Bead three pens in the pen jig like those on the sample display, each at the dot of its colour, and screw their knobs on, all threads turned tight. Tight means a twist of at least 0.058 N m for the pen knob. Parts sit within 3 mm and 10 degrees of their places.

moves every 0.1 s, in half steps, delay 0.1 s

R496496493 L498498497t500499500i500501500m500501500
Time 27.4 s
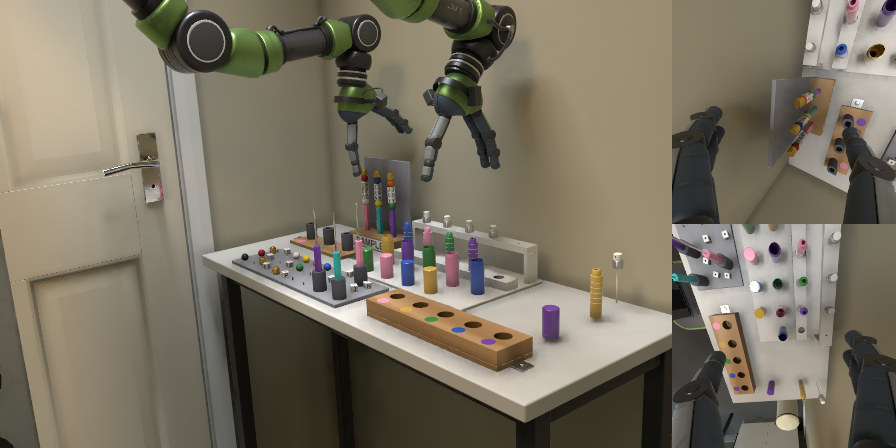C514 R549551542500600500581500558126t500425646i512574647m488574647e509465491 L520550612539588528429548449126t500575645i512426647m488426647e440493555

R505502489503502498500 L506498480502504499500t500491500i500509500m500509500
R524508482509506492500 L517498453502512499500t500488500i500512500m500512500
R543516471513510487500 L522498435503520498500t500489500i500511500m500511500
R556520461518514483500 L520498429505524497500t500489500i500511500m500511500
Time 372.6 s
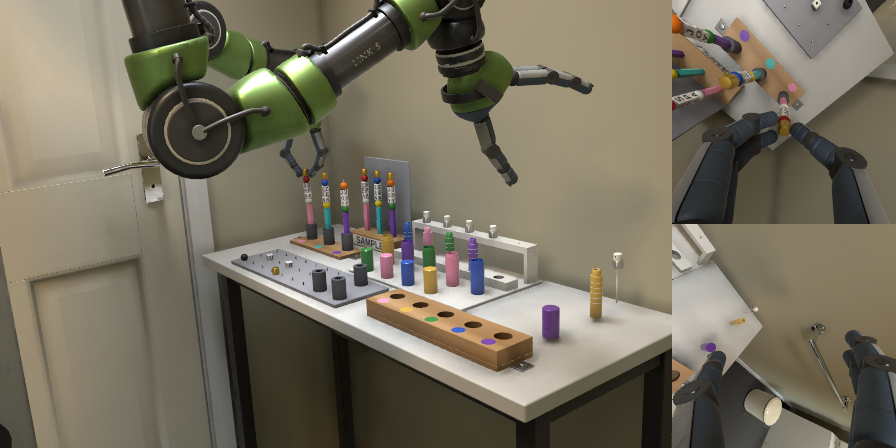C514 R567531483577558526561421495126t500425646i512574647m488574647e460519441 L478564639501600500401501514013t500516646i512485646m488486647e436485578

hold
L498496497500498500500
hold
hold
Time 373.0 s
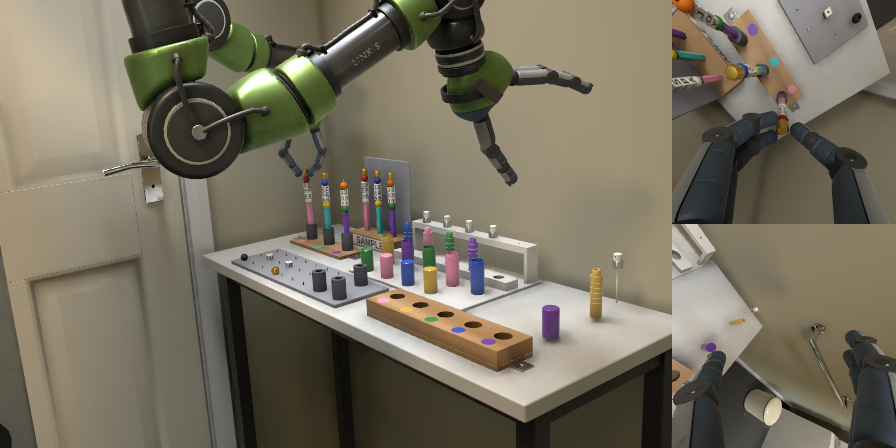C514 R567531483577558526561421495126t500425646i512574647m488574647e460519441 L478563639500600500400500509013t500516646i512485646m488486647e436483579

L498498497500502500500t500496500i500503500m500503500
L497498495500504500500t500495500i500504500m500505500
L497498495500506500500t500495500i500504500
L497498495502512499500t500494500i500505500m500505500
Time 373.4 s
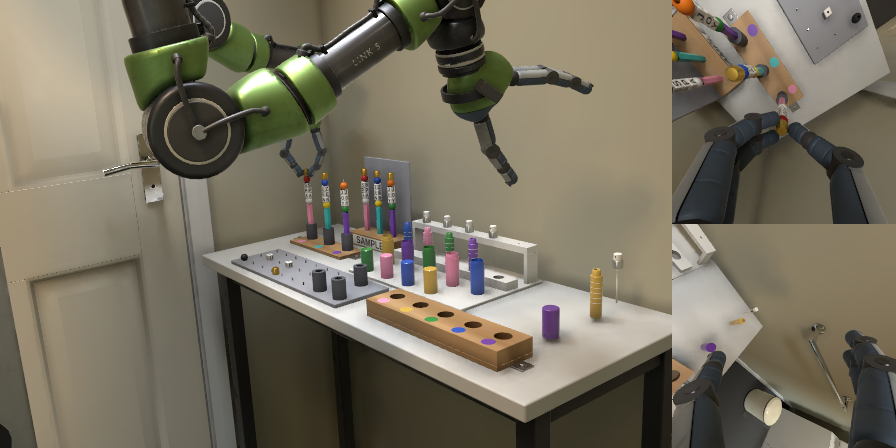C514 R567531483577558526561421495126t500425646i512574647m488574647e460519441 L478563639500600499401500510007t500512646i512487647m488490647e436483579

L499498498502532499500t500500499i500499500m500505500
L500498500502560499500m500505500
L501500502500596500500t500496498i500504498m500501499
L502498503500624500500t500492498i500507498m500502498
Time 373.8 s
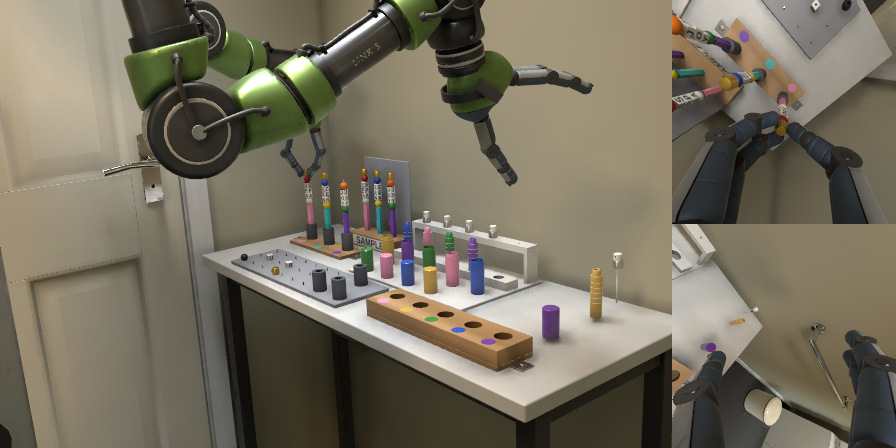C514 R567531483577558526561421495126t500425646i512574647m488574647e460519441 L479563639501600500407501537004t500512645i512487647m488494647e433490574

L501498502500642500500t500491497i500507498m500502498
L500498500503648501500t500492497i500507498m500504498
L499498498503652501500i500508497m500505498
L500498500503652498500t500493497i500509497
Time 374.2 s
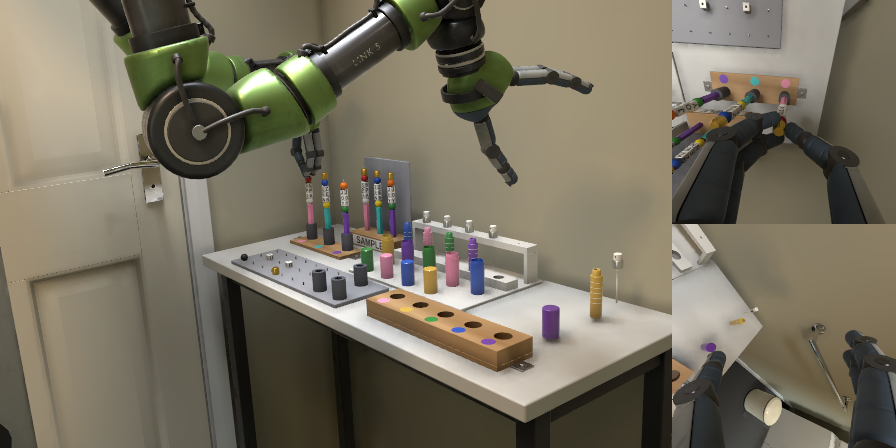C514 R567531483577558526561421495126t500425646i512574647m488574647e460519441 L479564639500600499453501588000t500508645i512488647m488494645e426499566

L500498500502650499500
L500498500503642498500m500503499
L501496502503604498500
L499496503503560498500
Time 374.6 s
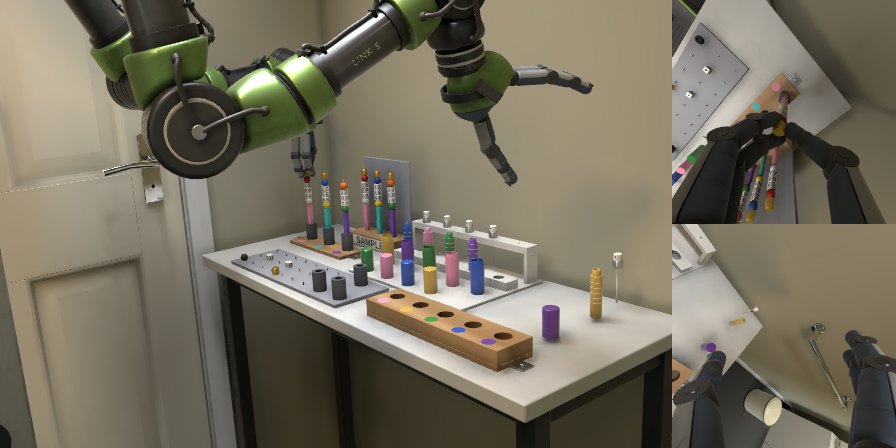C514 R567531483577558526561421495126t500425646i512574647m488574647e460519441 L480564639500600499534501594000t500508645i512488647m488495645e415507560

hold
hold
hold
hold
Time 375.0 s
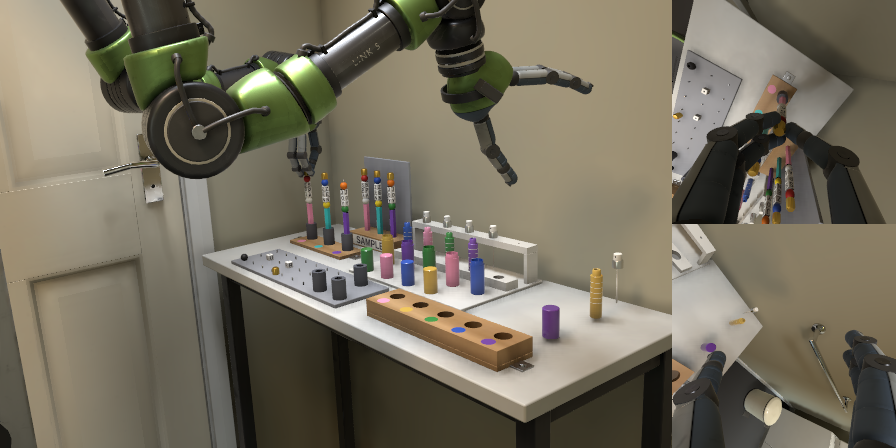C514 R567531483577558526561421495126t500425646i512574647m488574647e460519441 L480563640500600500549500587000t500508645i512488647m488496645e413508560

L496498498500480500500t500496498i500505498m500501499
L496498498500458500500t500499500i500501500m500501500
L493498497500424500500t500501500i500499500m500499500
L494498499500398500500t500503500i500497500m500497500
L494498499500380500500t500504500i500496500m500496500
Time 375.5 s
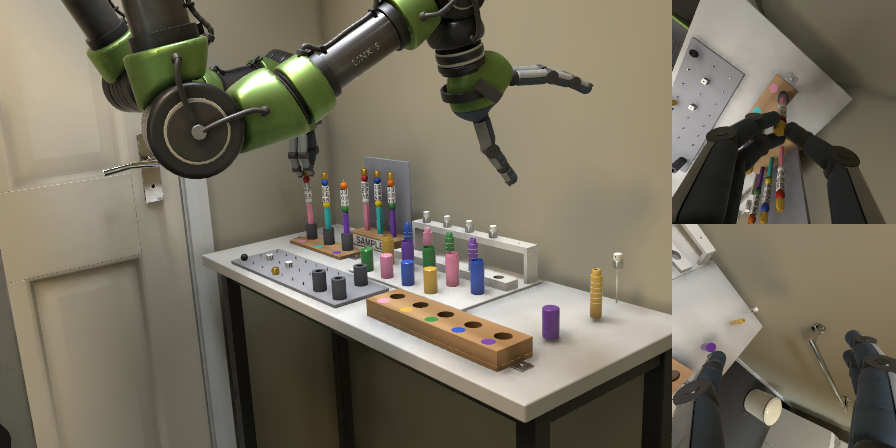C514 R567531483577558526561421495126t500425646i512574647m488574647e460519441 L479564639500600500532500595001t500509645i512487647m488495646e414508560

L497498499500374500500m500496500
L497496499501370502500i500497500m500496500
L496496498501370502500t500502500i500500499m500496501
L496496498501370502500t500502500i500502500m500496501
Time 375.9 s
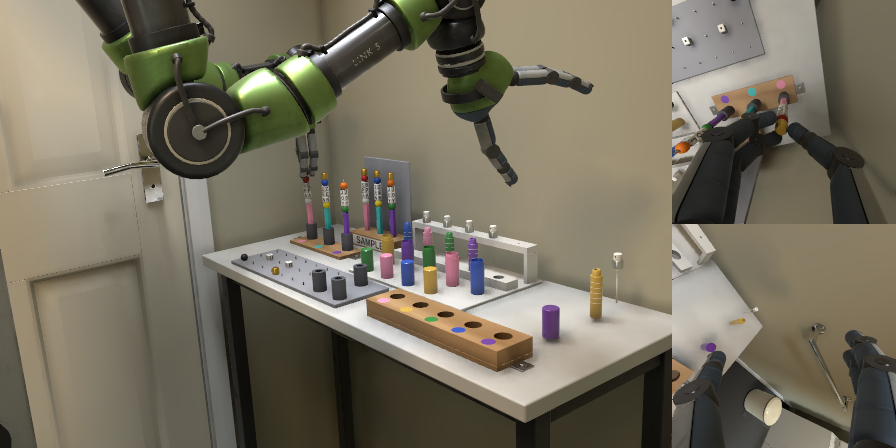C514 R567531483577558526561421495126t500425646i512574647m488574647e460519441 L479564639501600499457501590009t500513645i512483647m488490645e424501565

L498498497501372502500t500502500m500496501
L498496497501372502500i500502500
L495496496501378502500
L495494496501412502500
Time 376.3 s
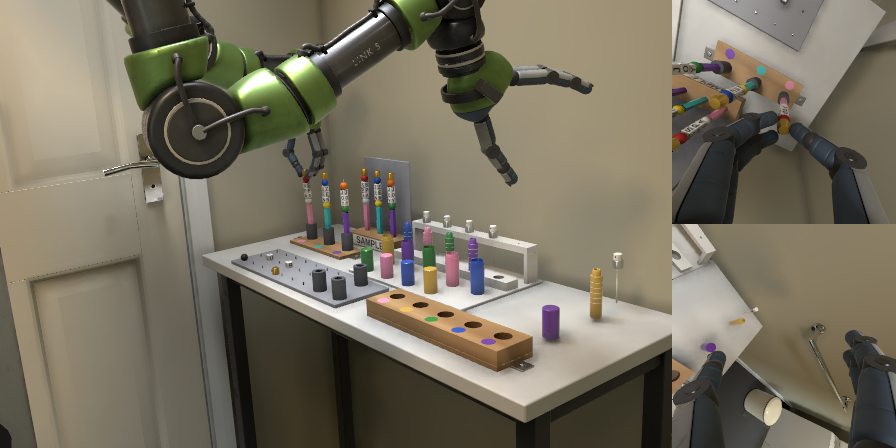C514 R567531483577558526561421495126t500425646i512574647m488574647e460519441 L479564639501600500412501547012t500515645i512485647m488487646e432492572

L495496496500450500500
hold
hold
hold
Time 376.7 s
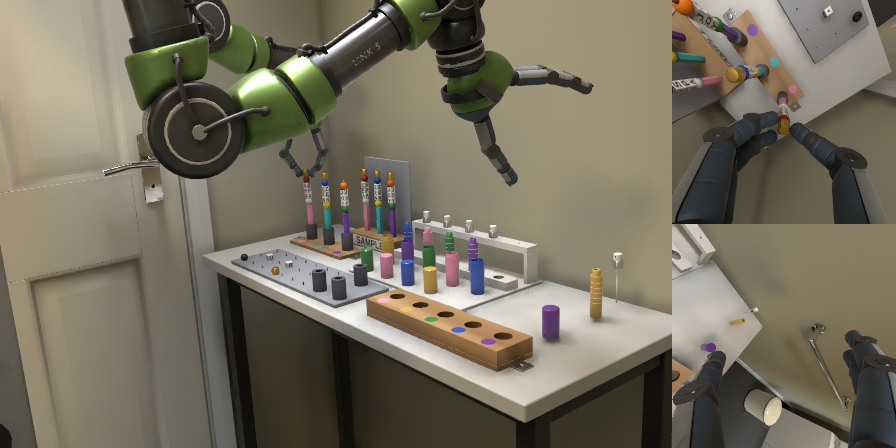C514 R567531483577558526561421495126t500425646i512574647m488574647e460519441 L478564639500600500400500509012t500515645i512485647m488486646e436483579

hold
L496498498500502500500t500496500i500505500m500505500
L495498496500504500500
L495498496500506500500t500496500i500505500
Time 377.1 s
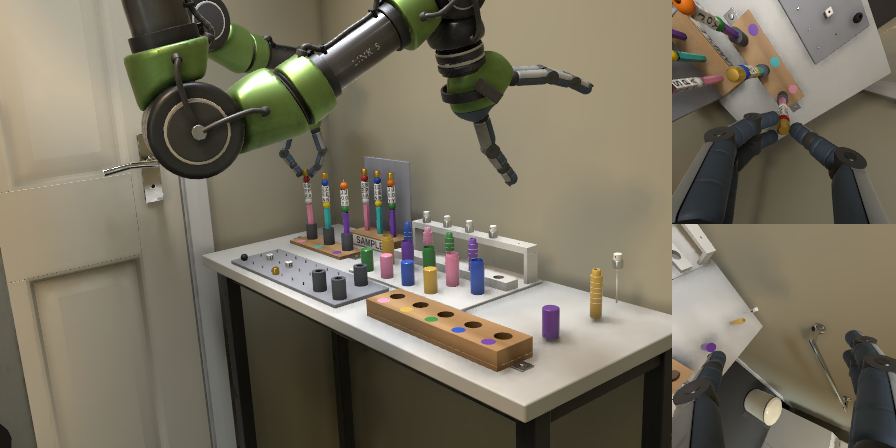C514 R567531483577558526561421495126t500425646i512574647m488574647e460519441 L478564639500600500400500510008t500513645i512488647m488489647e436484578

L497496495500510500500t500501500i500501500m500505500
L499498498500532500500m500505500
L500498500500560500500m500505500
L501498504500596500500t500496499i500504498m500501499
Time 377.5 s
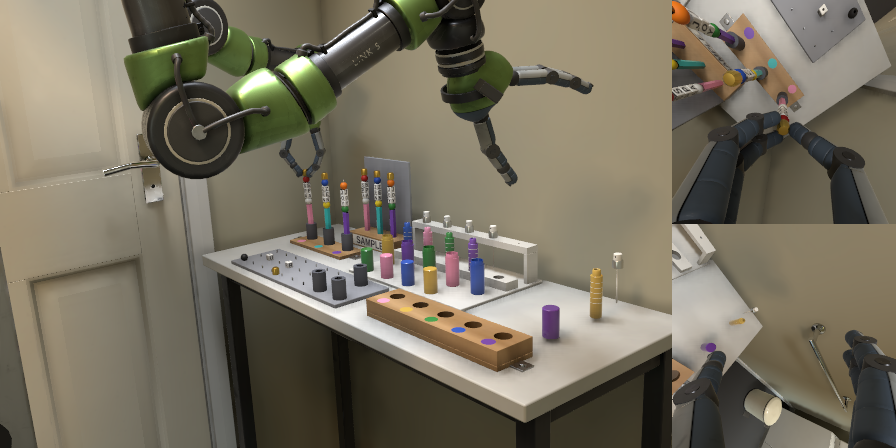C514 R567531483577558526561421495126t500425646i512574647m488574647e460519441 L478563639500600500403500524006t500514646i512488647m488494647e434487576

L501498504500624500500t500493498i500506498m500501499
L499498503502642499500t500495499i500505499m500500499
L500498500502650499500t500496499i500505499m500501499
L499498498503652501500t500496498i500506498m500503498
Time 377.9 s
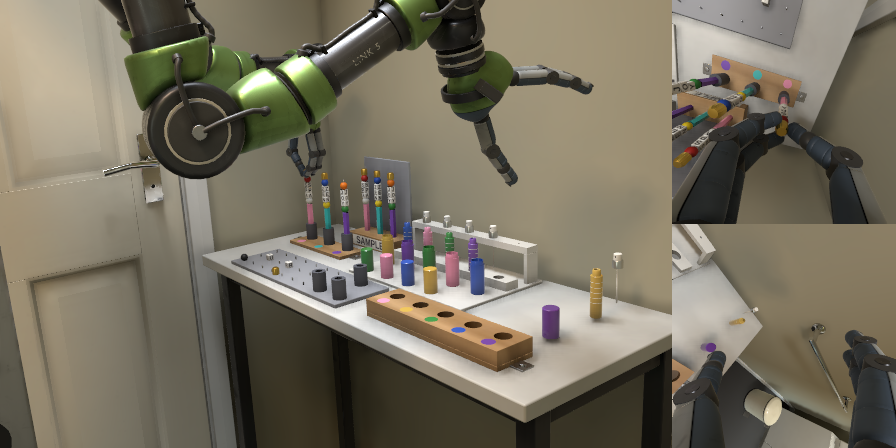C514 R567531483577558526561421495126t500425646i512574647m488574647e460519441 L479564639501600499444502583003t500512645i512489647m488494646e425500566

L500498500503652501500t500495497
L500498500503650498500t500494497i500507497
L501498502503642498500t500493498i500508497m500503499
L501496502502604496500t500493498
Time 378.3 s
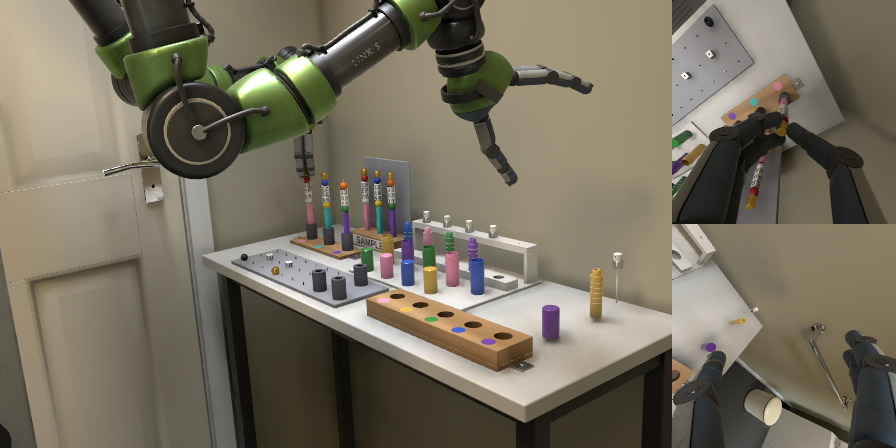C514 R567531483577558526561421495126t500425646i512574647m488574647e460519441 L479564639499600499525501597001t500511644i512490647m488495645e415507560

L501496502503560498500
Lt500495498m500501500
Lt500496498i500507497m500500501
hold
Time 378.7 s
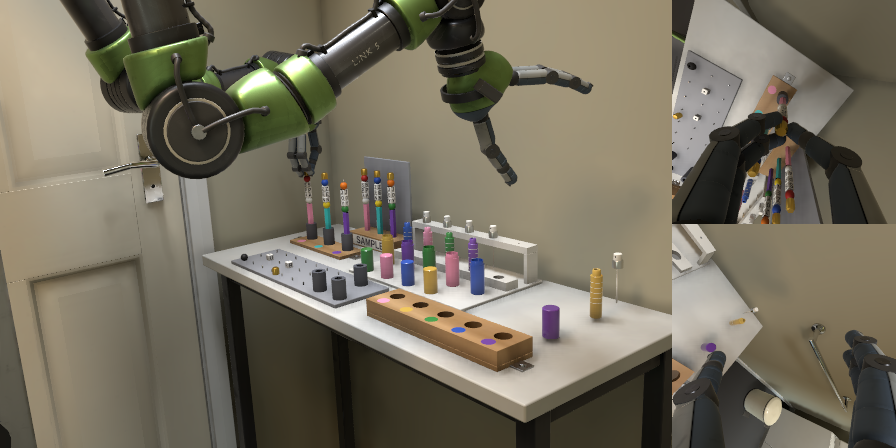C514 R567531483577558526561421495126t500425646i512574647m488574647e460519441 L480563640500600500549500587001t500511645i512490647m488496645e413508560

hold
L497498499499480498500t500497499i500504499
L494498499499456498500t500499500i500501500
L494498499500424500500t500501500i500498500m500498500
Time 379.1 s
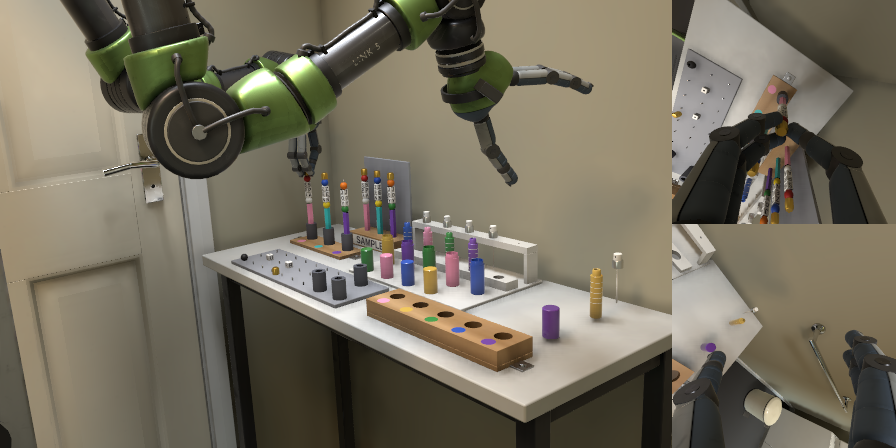C514 R567531483577558526561421495126t500425646i512574647m488574647e460519441 L479563640500600500542500591002t500511645i512489647m488496646e413508560

L494498499500398500500t500503500i500497500m500497500
L497498499500382500500t500504500i500496500m500495500
L497498499500374500500i500497500
L497498499501370502500i500498500
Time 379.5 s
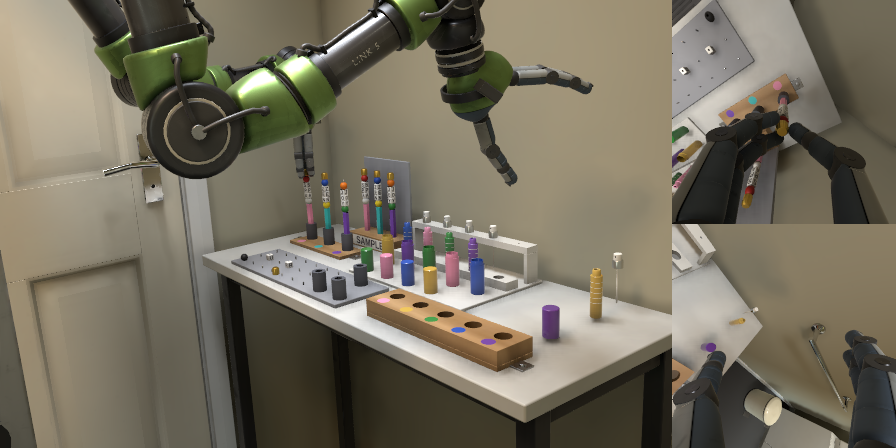C514 R567531483577558526561421495126t500425646i512574647m488574647e460519441 L479564640501600499492501600008t500514645i512486647m488492646e417506561

L497498499501370502500t500499500m500495500
L496496498501370502500t500499500
L496496498501372502500t500500501m500496500
L497496495500372500500t500501500m500497501
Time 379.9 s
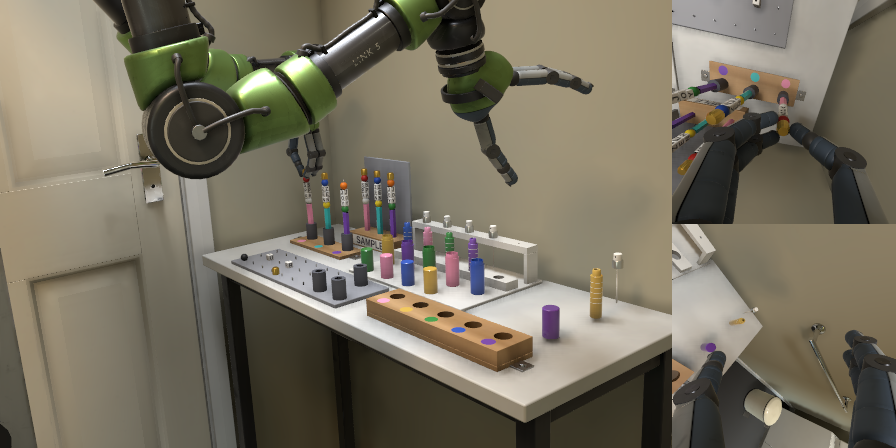C514 R567531483577558526561421495126t500425646i512574647m488574647e460519441 L479564639501600500427501569011t500515645i512485647m488488646e427498568

L495496496500378500500
L495496496499410503500
L493496497499450503500
L496496498
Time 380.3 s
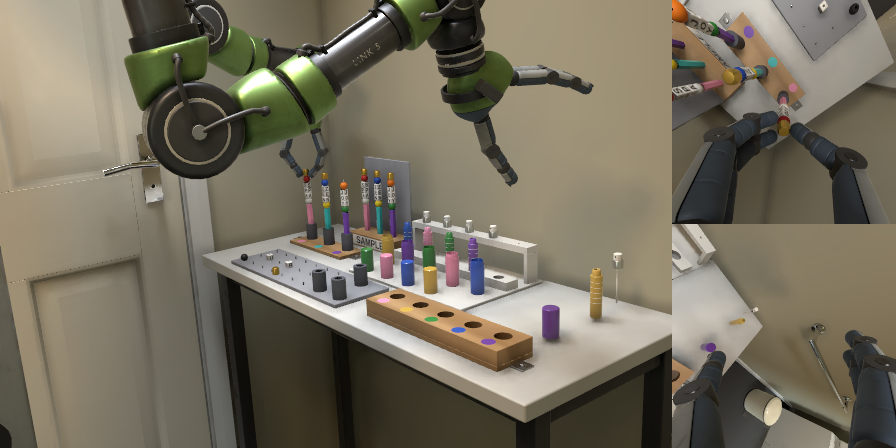C514 R567531483577558526561421495126t500425646i512574647m488574647e460519441 L478564639500600500401500511013t500515645i512485647m488486647e436483579

hold
L498496497
hold
Lt500496500i500506499m500505500
L495498496500504500500
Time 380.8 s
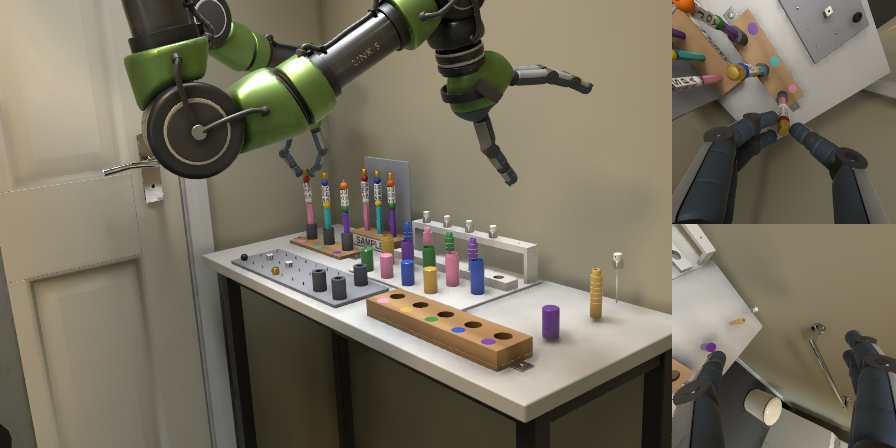C514 R567531483577558526561421495126t500425646i512574647m488574647e460519441 L478563639500600500400500509013t500515645i512485647m488486647e437482579

Lt500495500i500506499m500505500
L495498496500506500500t500501500i500501500m500505500
L499496498500520500500t500501500m500505500
L500498500502544499500t500499500i500501500m500501500
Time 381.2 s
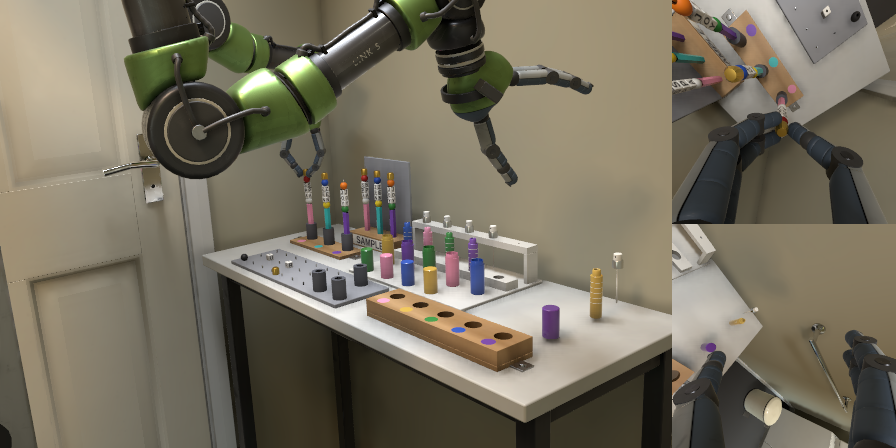C514 R567531483577558526561421495126t500425646i512574647m488574647e460519441 L478564639500600500401500512006t500513646i512489647m488491647e436484578

L501498502501578497500t500494499i500503499m500502499
L500500500501610497500t500492497i500505498m500503498
L500498500500634500500t500494498
L500498500503646501500t500495498i500506498m500504498
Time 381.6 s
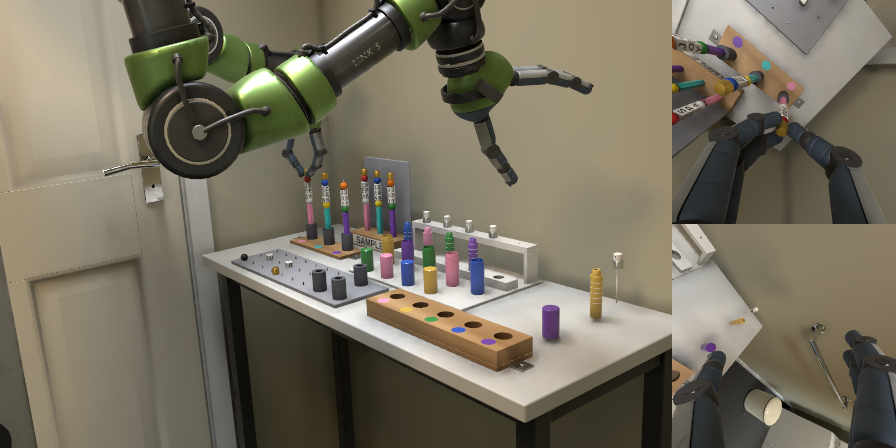C514 R567531483577558526561421495126t500425646i512574647m488574647e460519441 L479564639501600499415501553002t500511645i512489647m488493646e429495570

L500496500503652501500t500495498
L500498500503652501500t500494497i500507497m500504498
L500498500502652499500t500493497i500508497m500504498
L500498500503648498500
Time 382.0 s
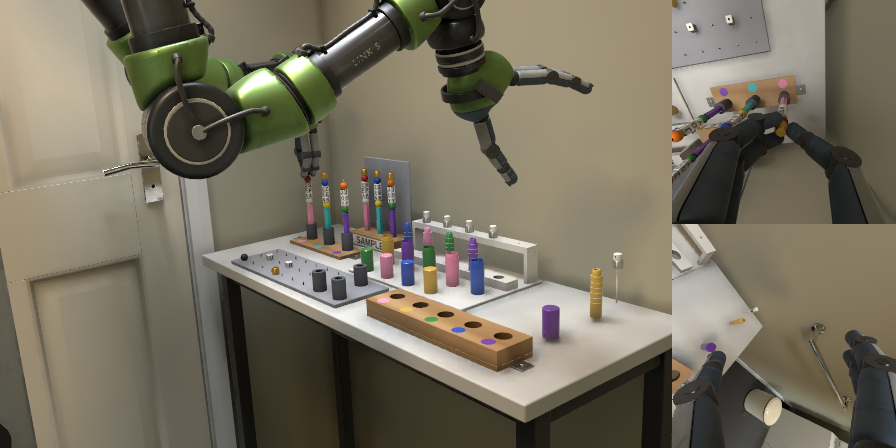C514 R567531483577558526561421495126t500425646i512574647m488574647e460519441 L479564639500600498483501599001t500510645i512490647m488494646e419505562

L500496500503626498500
L500496500503582498500
hold
hold
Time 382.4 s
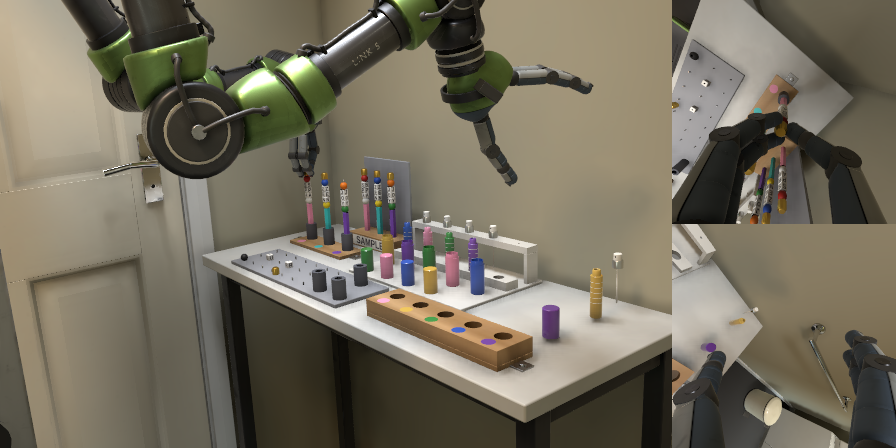C514 R567531483577558526561421495126t500425646i512574647m488574647e460519441 L479564639500600500546500589001t500510645i512490647m488494645e413508560

hold
hold
L497498499499480498500t500495498i500507497m500502499
L496498501500458500500t500498499i500503499m500501500
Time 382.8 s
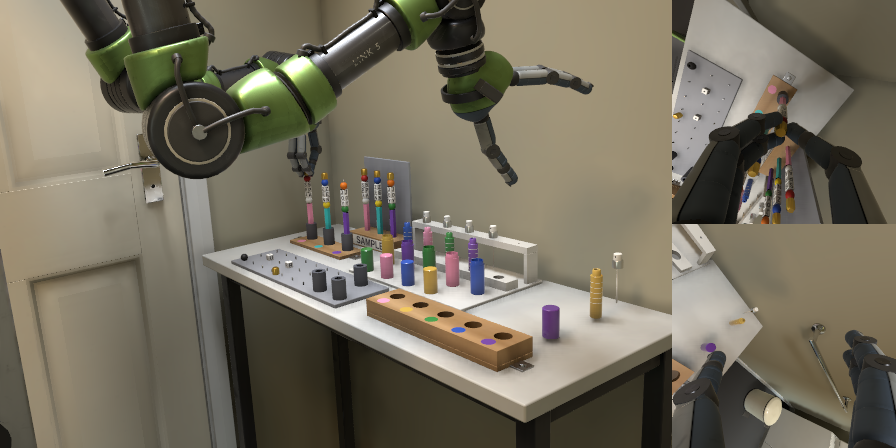C514 R567531483577558526561421495126t500425646i512574647m488574647e460519441 L480564640500600500549500587001t500510645i512490647m488494645e413508560

L496498498500424500500t500501500i500499500m500499500
L496498498500400500500t500502500i500498500m500498500
L496498498500382500500t500503500i500497500m500496500
L497498499500374500500t500503500i500497500
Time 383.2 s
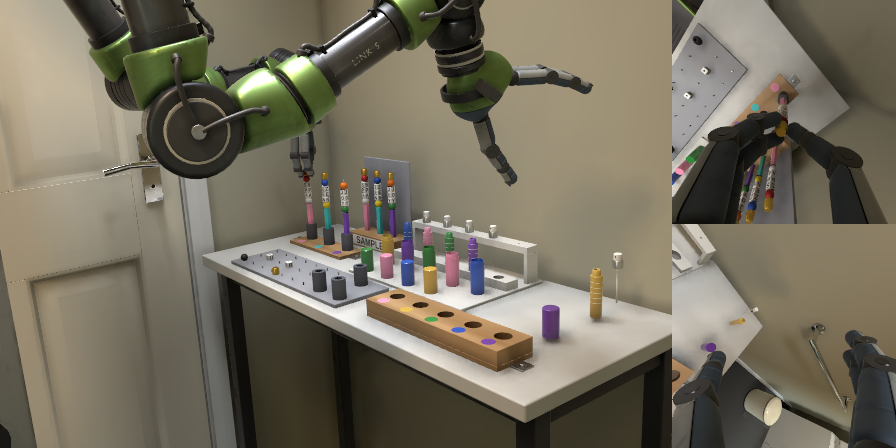C514 R567531483577558526561421495126t500425646i512574647m488574647e460519441 L479564639500600499509501600004t500512645i512489647m488493646e417506561

L497496499501370502500i500497500
L497496499501370502500t500501500m500498500
L497496499501370502500m500496500
L496496498501372502500t500501500m500496501
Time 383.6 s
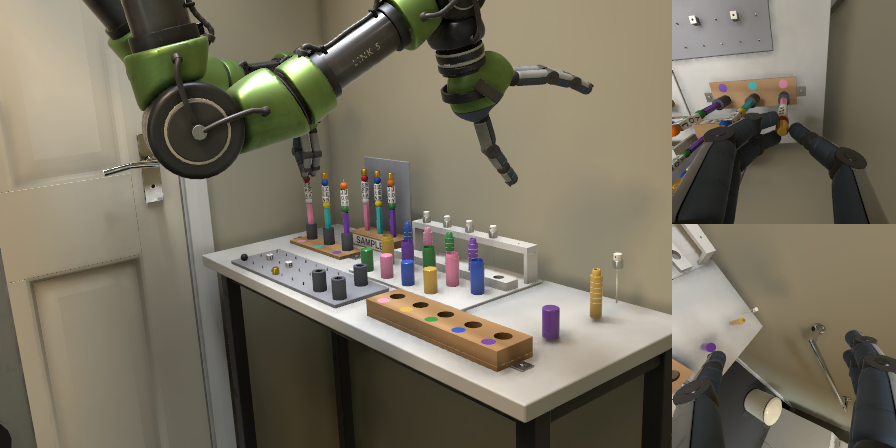C514 R567531483577558526561421495126t500425646i512574647m488574647e460519441 L479564639501600499441501581010t500514645i512486647m488490646e427498568

L496496498501372502500
L495496496501378502500
L495496496501410502500
Lm500499500
